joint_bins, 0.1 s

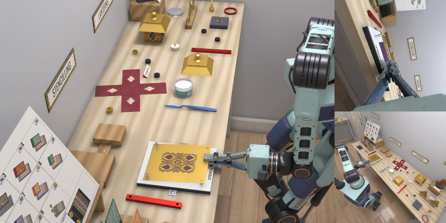R joints -59 70 4 118 81 -91 98, 443 202 35, 94 -34 -7, 6 -3 100, 0. Torso joints 358. Base. Camera 739 1319 1157, -11 -77 -63, -99 17 -3

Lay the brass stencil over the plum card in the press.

128 127 128 129 128 128 128 28 128 128 128 128
